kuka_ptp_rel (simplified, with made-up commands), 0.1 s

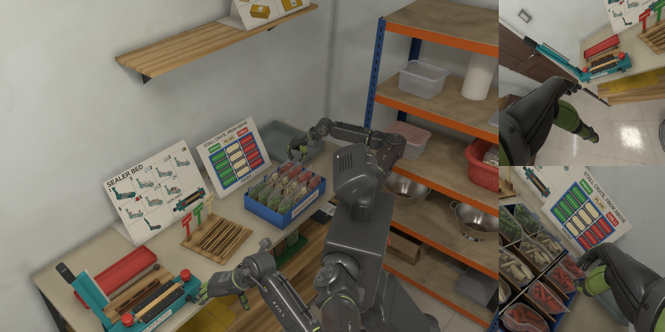R joints 96 105 -94 100 87 -52 1, 383 -572 165, 5 -2 -100, 99 -9 5, 25, tips 15 27 124, 23 67 125, 6 67 125, -10 40 66, -21 39 59. L joints 50 113 -15 131 107 -75 33, 307 358 345, 0 0 -100, -100 0 0, 96, tips 15 12 123, 21 -106 124, 4 -106 125, -13 -107 122, -28 -104 102. Torso joints 397. Base. Camera -59 1019 1361, 31 -74 -60, -93 -37 -4

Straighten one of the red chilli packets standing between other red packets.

R: PTP_REL {A1 -0.30, A2 -0.02, A3 -0.52, A4 -0.05, A5 -0.07, A6 0.81, A7 0.00}
R: GRIP(25.4)
